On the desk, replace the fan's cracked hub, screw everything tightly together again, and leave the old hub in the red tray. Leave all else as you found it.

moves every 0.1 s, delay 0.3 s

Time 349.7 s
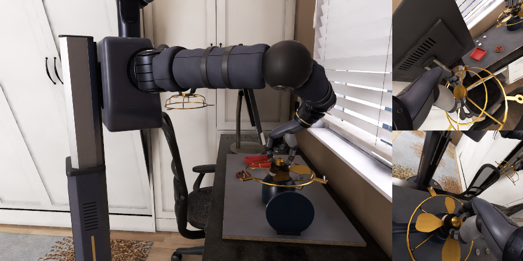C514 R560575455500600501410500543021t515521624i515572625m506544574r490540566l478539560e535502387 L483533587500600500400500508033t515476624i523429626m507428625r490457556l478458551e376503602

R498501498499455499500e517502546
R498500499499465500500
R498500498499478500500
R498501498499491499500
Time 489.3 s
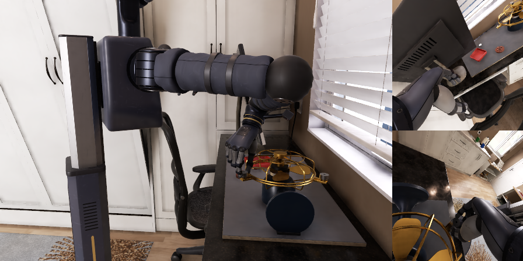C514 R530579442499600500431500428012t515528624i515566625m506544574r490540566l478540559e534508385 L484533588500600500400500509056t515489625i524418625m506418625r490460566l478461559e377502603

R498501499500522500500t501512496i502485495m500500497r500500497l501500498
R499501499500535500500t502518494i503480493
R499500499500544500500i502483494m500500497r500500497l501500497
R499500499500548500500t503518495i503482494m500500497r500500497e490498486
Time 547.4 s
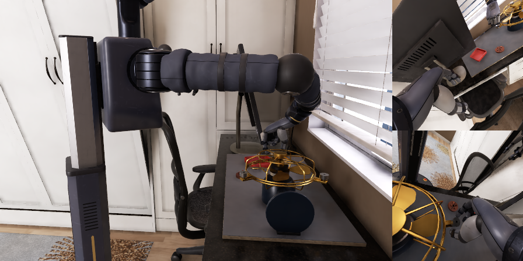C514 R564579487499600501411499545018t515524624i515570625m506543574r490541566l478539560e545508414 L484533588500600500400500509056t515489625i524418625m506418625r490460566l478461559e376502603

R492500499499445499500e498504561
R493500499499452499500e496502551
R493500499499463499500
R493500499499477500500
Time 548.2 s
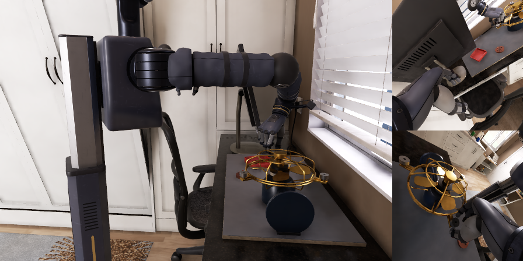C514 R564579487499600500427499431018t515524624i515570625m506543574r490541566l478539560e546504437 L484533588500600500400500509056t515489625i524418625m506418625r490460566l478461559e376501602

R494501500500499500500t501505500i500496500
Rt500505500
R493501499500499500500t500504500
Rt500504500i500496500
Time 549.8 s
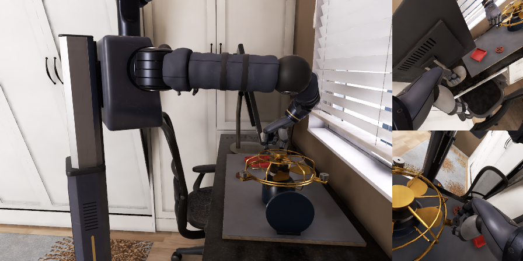C514 R564579487500600499416500555007t514530624i515563624m506543568r490540560l479540554e544507409 L484533588500600500400500509056t515489625i524418625m506418625r490460566l478461559e376501602

R498500499500547499500e496489491 Le526504513
R498500499500539499500
R498500499500529499500m500501499r499501499l500501499
R497500499499523500500
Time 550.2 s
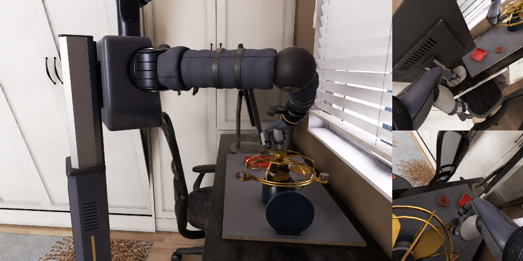C514 R564579487499600500469500595007t514531624i515563624m506543565r490541558l479540552e540504396 L484533588500600500400500509056t515489625i524418625m506418625r490460566l478461559e376501602

R497500499499522500500e508484522
R496501499499522500500t504519494m500501499r500501499e508488521
R494502499499522500500e508501518
R494502499499522500500e508513513
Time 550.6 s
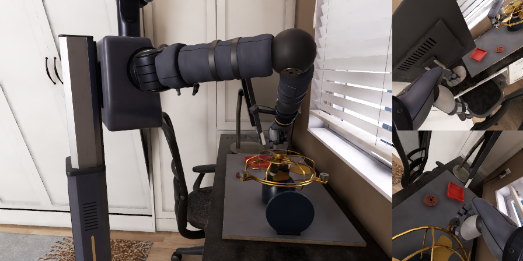C514 R564579487499600500511500599008t514531624i515563624m506544563r490542557l478542551e537495392 L484533588500600500400500509056t515489625i524418625m506418625r490460566l478461559e376501602

R495502499499522500500e507519508
R496502499500522500500e508523511
R497501499500524500500e508523512
R498501500499532500500
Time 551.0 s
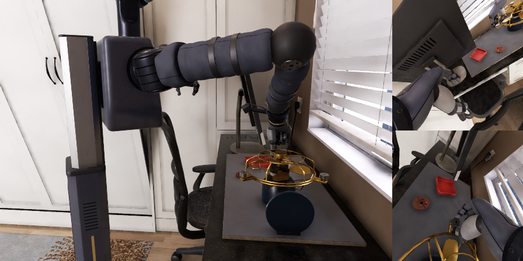C514 R564579487499600500546500589008t514531624i515563624m506545563r490543556l478542551e537494391 L484533588500600500400500509056t515489625i524418625m506418625r490460566l478461559e376501602

R498501500499542500500
R498500500500548499500
R498500500500551499500e519510551
R499501500499552500500
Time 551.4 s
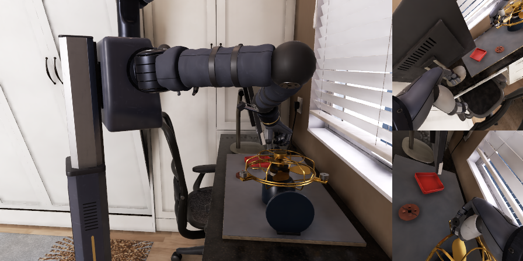C514 R564579487499600500577501564008t515531624i515563624m506545563r490543556l478542551e537501391 L484533588500600500400500509056t515489625i524418625m506418625r490460566l478461559e376501602

R499500500499553500500e515510558
R498500500499553500500 Le527505513
R499500500499553500500
R498501500499553501500e503512551
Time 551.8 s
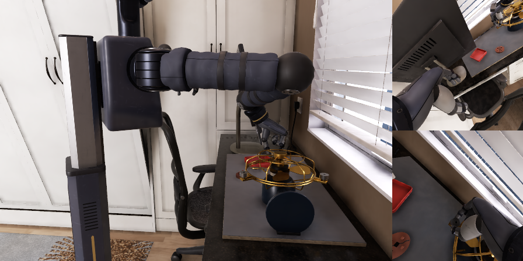C514 R564579487500600501599500483008t515530624i515563624m506545562r490543556l478542551e545507411 L484533588500600500400500509056t515489625i524418625m506418625r490460566l478461559e376502602

R498501500499553501500e501497550
R498500500499546500500e500485545 Le527505513
R498500500500535500500e499485537
R498500500500520500500
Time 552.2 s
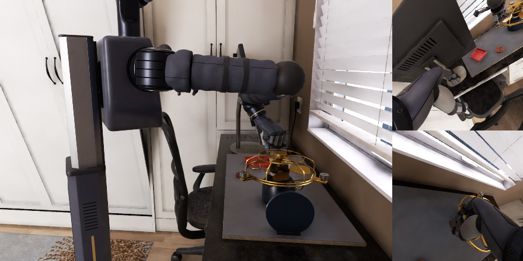C514 R564579487500600500565500424008t514530624i515563624m506545562r490543556l478542551e546510425 L484533588500600500400500509056t515489625i524418625m506418625r490460566l478461559e376501602

R498500499500508500500
R498500499
hold
Rt505517495i503485496
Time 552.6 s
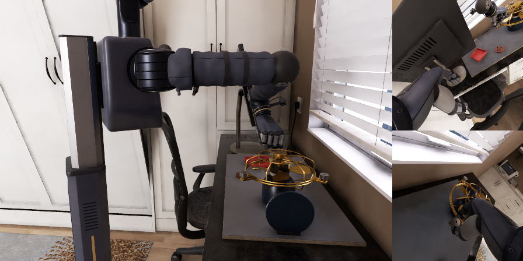C514 R564579487500600500526500404008t514531624i515563624m506545562r490543556l478542551e546503435 L484533588500600500400500509056t515489625i524418625m506418625r490460566l478461559e376501602

Rt502508498i501493498e499502514
R498501499500499500500t500499500i500500499e498498516
R499501499500491500500t499498500i499501500e498492515
R499500499500480500500t500497500i500503500
R498500500500467500500t500497500i500504500
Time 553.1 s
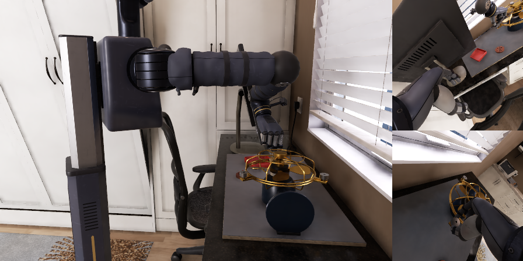C514 R564579487500600500526500403009t514530624i516564625m506545562r490543556l478542551e546502436 L484533588500600500400500509056t515489625i524418625m506418625r490460566l478461559e376501602

R498501499500456500500
R498501499500449500500t500497500i500501500m500499502r500499501l500499501
R498500499500448500500i500501501m500499506r500497503l501498503
R498500499500448500500t501498500r500498506l501498505e498495469
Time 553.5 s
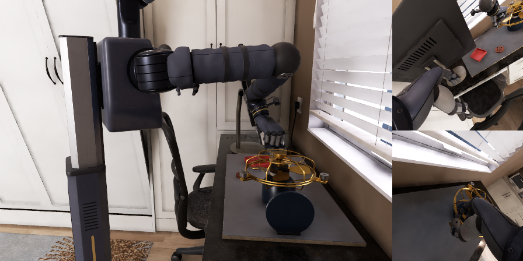C514 R564579488500600500560500420015t514527624i515568625m506545562r490543556l478542551e546496431 L484533588500600500400500509056t515489625i524418625m506418625r490460566l478461559e376502602

R498501499500447500500i500501500m500500506
R497501499500447500500m500500506r500500503
R497501498501448500500r500500502l500500502e491512459
R498501498501449500500r500500502
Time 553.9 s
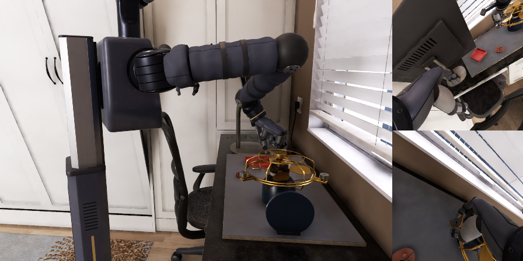C514 R565579488500600500597500477017t514524624i515569625m506544567r490540560l479540554e545493419 L484533588500600500400500509056t515489625i524418625m506418625r490460566l478461559e376501602

R498503497500450500500m500500502r500500502l500500502
R498502498500458501500r500500502
R497502499501472501500r500500502l500500502
R496502500501481501500
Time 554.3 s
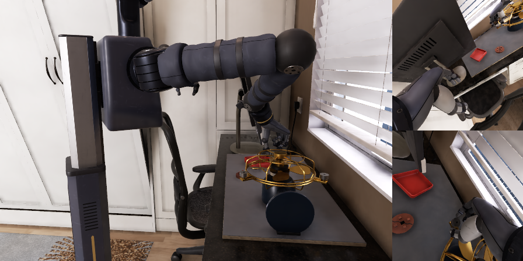C514 R564579488500600499585501553018t515524624i515570625m507544573r490540563l479539557e540494398 L484533588500600500400500509056t515489625i524418625m506418625r490460566l478461559e376501602

R494503499500483501500e508480529
R495502498500483500500e508480530
R496501499500484500500e508493524
R497501500500483500500e509508517
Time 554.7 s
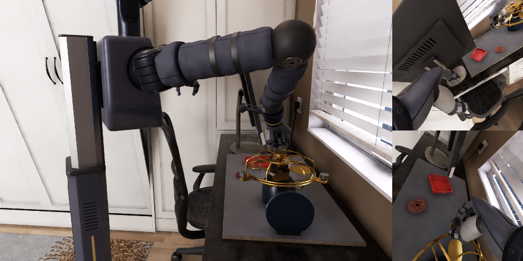C514 R564579487499600500547501588018t515524624i515570625m507544574r490540566l478539559e537488395 L484533588500600500400500509056t515489625i524418625m506418625r490460566l478461559e376501602

R497501500499480498500
R495501500499478499500e508546498
R495502498500478500500e508548501
R497502496500478500500
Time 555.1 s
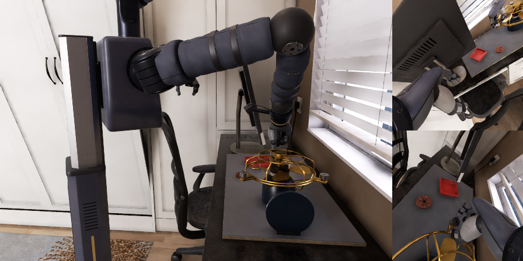C514 R565579487499600500526500597018t515524624i515570625m507544574r490540566l478539559e537484397 L484533588500600500400500509056t515489625i524418625m506418625r490460566l478461559e376501602

R498500499500471500500
R498500500500461500500
R497501500500454500500e519526547
R498501500500450500500
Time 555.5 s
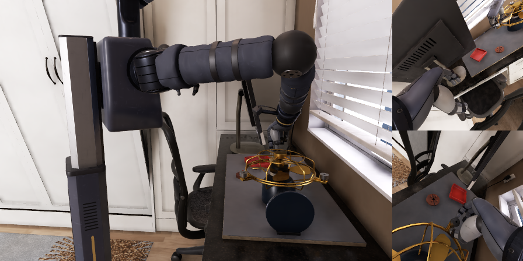C514 R565579487500600500488500599018t515524624i515570625m507544574r490540566l478539559e538500393 L484533588500600500400500509056t515489625i524418625m506418625r490460566l478461559e376501602

R498500500500448500500
R495500499500446500500e515512571
R493500500500445500500e511509574
R492499500499445499500e507507574
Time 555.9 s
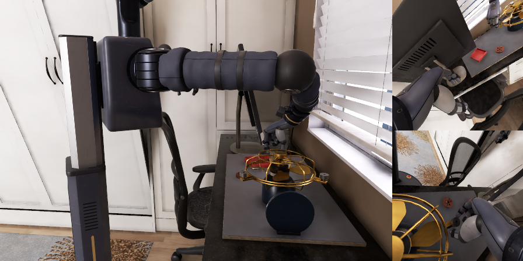C514 R565579487500600500434500575018t515524624i515570625m507544574r490540566l478539559e542506402 L484533588500600500400500509056t515489625i524418625m506418625r490460566l478461559e376501602

R491500500499444499500e502507569
R491500500499444500500e498505564
R492501500499449500500e497505558
R494499500499459499500e496503546
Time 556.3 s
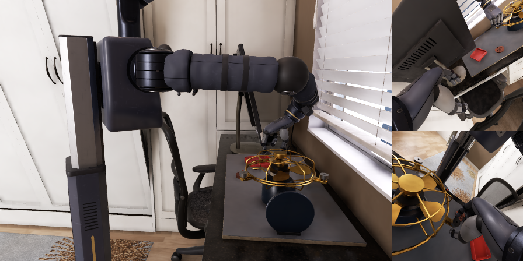C514 R564579487499600501400499505018t515524624i515570625m507544574r490540566l478539559e546507422 L484533588500600500400500509056t515489625i524418625m506418625r490460566l478461559e376501602

R494500499499471499500e496505536
R493501499499485500500
hold
hold
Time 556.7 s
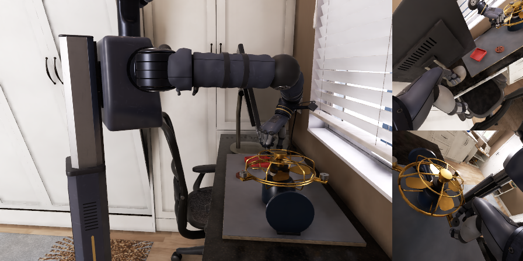C514 R564579488499600500424500436018t515524624i515570625m507544574r490540566l478539559e546505436 L484533588500600500400500509056t515489625i524418625m506418625r490460566l478461559e376501602

hold
R493501499t500504500i500497500
R493500498500499500500
Rt500504500i500497500
R493501499500499500500t500504500i500497500
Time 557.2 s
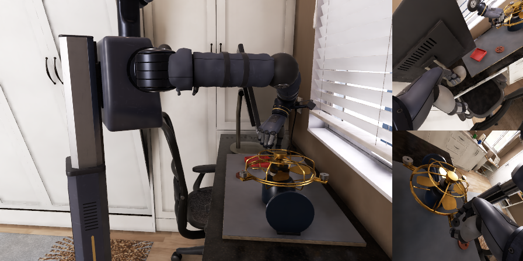C514 R564579487499600500428499431018t515524624i515570625m507544574r490540566l478539559e546505437 L484533588500600500400500509056t515489625i524418625m506418625r490460566l478461559e376501602

Rt500499500i500497500
R493501499500501501500i500497500
R492501499500510501500t500501500i500501500
R492501499500521500500t501509498i501494498m500500499r500500499l501500499
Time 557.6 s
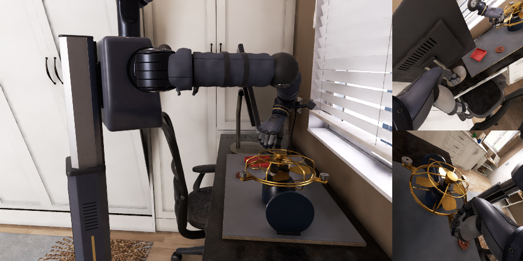C514 R564579487500600500427500431012t515528624i515567625m507544574r490540566l478539559e546504437 L484533588500600500400500509056t515489625i524418625m506418625r490460566l478461559e376501602

R492501499500534500500t502517496i502487496m500500497r500500497l501500497e499515505
R492501499500545501500t502521494i502483495e500513498
R493501499500550500500t504520494m500500497r500500497l501500497e500513489
R495500498500552500500i502484495m500500497r500500497l501501498e499512481
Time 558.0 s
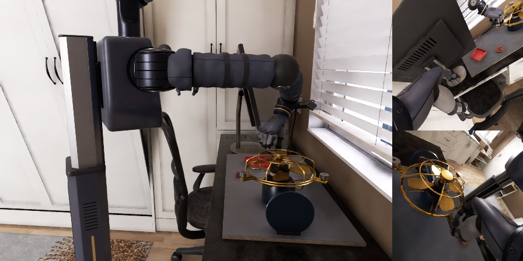C514 R564579488500600500412500452010t514528624i516564624m507544574r490540565l479539559e546506432 L484533588500600500400500509056t515489625i524418625m506418625r490460566l478461559e376501602

R497500498500553500500m500500497l501501498e497509476
R498501498500553499500m500500497r500500497l500500498
R498501498500553499500t506519494m500500497l500500498e495502475
R499500498500553500500m500500497r500501497l500500498
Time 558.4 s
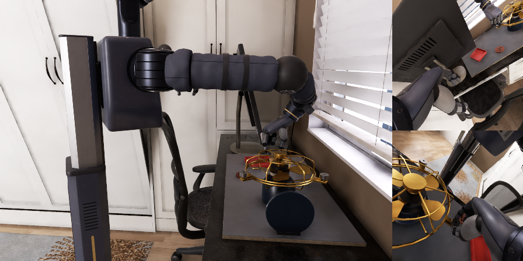C514 R564579487500600500404500527008t512530624i515563625m507544570r490540561l479540555e545507414 L484533588500600500400500509056t515489625i524418625m506418625r490460566l478461559e376501602

R499500498500551499500e494495482
R498501498500547499500m500500497l500501498
R498501498500539499500e500487501
R497500498500529499500m500501498r499501499
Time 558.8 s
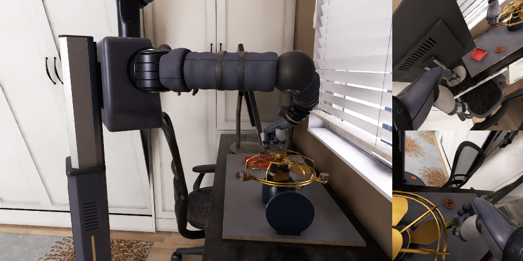C514 R564579487499600499452500588008t513530624i515563625m507544566r490540558l479540553e540503396 L484533588500600500400500509056t515489625i524418625m506418625r490460566l478461559e376501602

R497500498499524499500
R496501499499522499500
R495501498499521499500r500501499l500501500
R494502498499521500500e507497517
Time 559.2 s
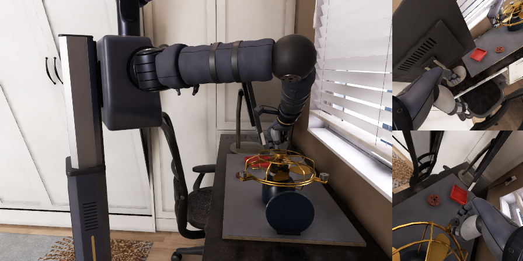C514 R564579487499600500499500600008t513530624i515563625m507544564r490541557l479541551e538497392 L484533588500600500400500509056t515489625i524418625m506418625r490460566l478461559e376500602

R494503499498522500500e508512514
R494502499499522500500e507520508
R496502499500522500500e508523511
R497502499500524500500e509522514
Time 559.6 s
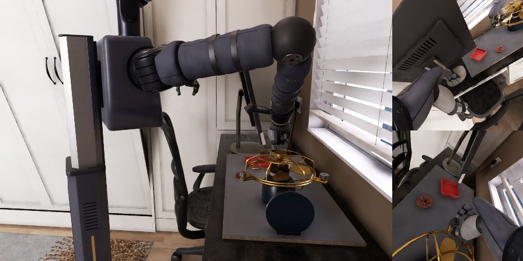C514 R564579487499600500530500595009t514530624i515564625m507545563r490542556l478542551e537490393 L484533588500600500400500509056t515489625i524418625m506418625r490460566l478461559e376501602

R497501499499532500500
R497501500499541500500t503512497i501489497m500500499r500501499
R497501500500548500500t503509498i501492498
R498501500500551500500t503509498e519512550
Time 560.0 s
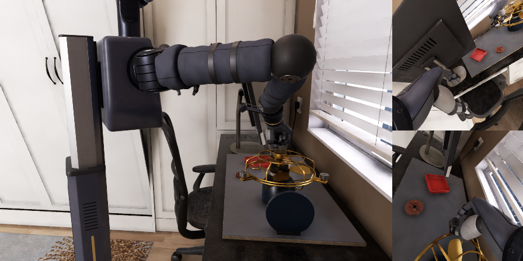C514 R564579487500600500561500579009t515530624i515564625m507545563r490542556l478542551e537499390 L484533588500600500400500509056t515489625i524418625m506418625r490460566l478461559e376501602

R498501500499552500500t503511497i502490497
R498501500498553500500t503514496i502488496e515511561
R498501500499553500500t503516495i502487495 Le527507514
R498501500499553500500t503518494i502485495e506516554
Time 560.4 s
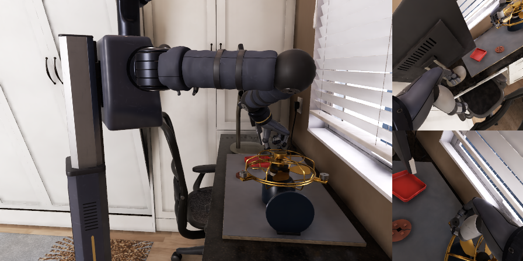C514 R564579487500600501599500513010t515529624i515563625m507545562r490543556l478542551e543506406 L484533588500600500400500509056t515489625i524418625m506418625r490460566l478461559e376501602

R498501500499553501500t504520494i502485495e504508552 Le527507514
R498501500499553501500e502491553
R498500500500546501500t504519494e500484544
R498500500500535500500e498487536 Le527504513
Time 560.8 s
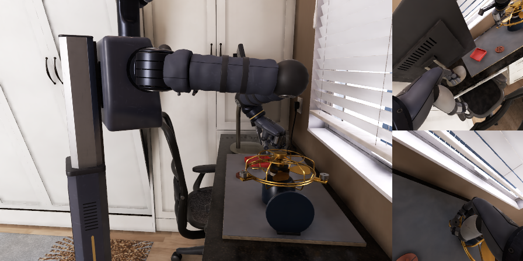C514 R564579487501600501584500446009t514529624i516563624m507545562r490543556l478542551e546510420 L484533588500600500400500509056t515489625i524418625m506418625r490460566l478461559e376501602

R498500499500520500500t504516495i502486495
R498500499500508500500t505513496i502488496e499502518
Rt504512497i501490497
R498500499t505514496i502488496
